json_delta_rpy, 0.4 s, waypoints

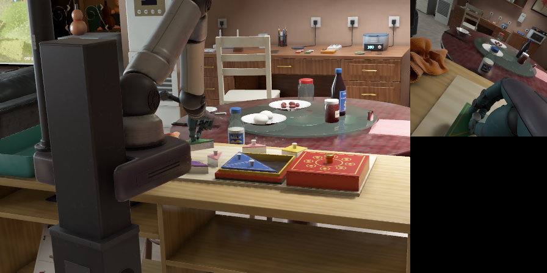R 620 271 97, 14 30 -94, 95 24 21, 6, tips 15 36 124, 25 56 126, 6 58 125, -10 40 59, -21 40 54. Base. Camera -996 -1001 639, 77 58 -26, 59 -80 -5

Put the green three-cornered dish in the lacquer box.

{"arm": {"position": {"x": 25.5, "y": -105.6, "z": 25.8}, "rotation": {"roll": 0.0, "pitch": 0.1, "yaw": -30.1}, "grip": 0.00, "thumb": {"thumb_x": 1.9, "thumb_y": 11.1, "thumb_z": -3.0}, "index": {"index_x": -1.6, "index_y": -6.4, "index_z": -2.2}, "middle": {"middle_x": 0.0, "middle_y": -4.0, "middle_z": -2.0}, "ring": {"ring_x": -0.1, "ring_y": 1.4, "ring_z": -2.8}, "little": {"little_x": -0.3, "little_y": 1.8, "little_z": -2.3}}}
